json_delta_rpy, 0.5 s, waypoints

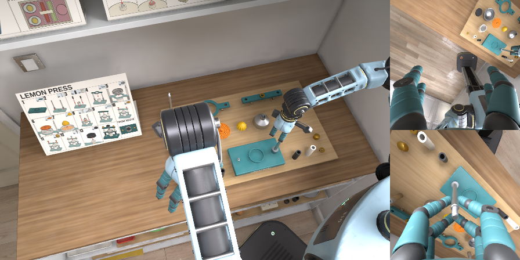R 416 -198 1047, 0 0 -100, -23 97 0, 6, tips 19 -11 130, 19 11 130, -19 5 128, -19 -7 128. L 412 261 1467, 0 0 -100, 0 -100 0, 112, tips 19 66 131, 19 -66 131, -19 -66 131, -19 66 131. Base. Camera 270 383 2047, 33 -32 -89, -69 -73 0

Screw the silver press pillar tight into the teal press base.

{"right": {"position": {"x": -0.3, "y": -2.3, "z": -0.1}, "rotation": {"roll": -0.2, "pitch": -0.2, "yaw": -5.6}, "grip": 0.14, "thumb": {"thumb_x": -0.2, "thumb_y": -5.8, "thumb_z": 0.4}, "index": {"index_x": 0.0, "index_y": 6.1, "index_z": 0.3}, "middle": {"middle_x": 0.0, "middle_y": 6.9, "middle_z": 0.9}, "ring": {"ring_x": 0.0, "ring_y": -6.2, "ring_z": 0.6}}, "left": {"position": {"x": -0.5, "y": -0.1, "z": 0.1}}, "base": {"forward": -0.1, "left": 0.1, "turn_left": 0.0}}
